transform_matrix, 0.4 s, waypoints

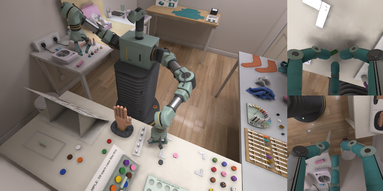R 375 -250 322, 0 1 -100, 74 -67 -1, 28, tips 0 -22 147, 19 11 147, -19 11 146. L 592 405 19, 1 0 -100, 82 -58 1, 21, tips 0 18 133, 16 -9 133, -16 -9 133. Base. Camera 999 452 844, -63 -25 -73, -41 91 6
right matrix: 0.670 0.742 -0.003 0.375 0.742 -0.670 0.005 -0.250 0.002 -0.005 -1.000 0.322; gripper: 0.028; thumb: 0.000 -0.022 0.147; index: 0.019 0.011 0.147; middle: -0.019 0.011 0.146
left matrix: 0.576 0.817 0.006 0.592 0.817 -0.576 -0.003 0.405 0.001 0.007 -1.000 0.019; gripper: 0.021; thumb: 0.000 0.018 0.133; index: 0.016 -0.009 0.133; middle: -0.016 -0.009 0.133
base: 0.000 0.000 0.000

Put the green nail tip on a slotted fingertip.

right matrix: 0.670 0.742 -0.002 0.375 0.742 -0.670 0.005 -0.251 0.002 -0.005 -1.000 0.322
left matrix: 0.575 0.818 0.007 0.591 0.818 -0.575 -0.004 0.404 0.001 0.008 -1.000 -0.002; thumb: 0.000 0.019 0.133
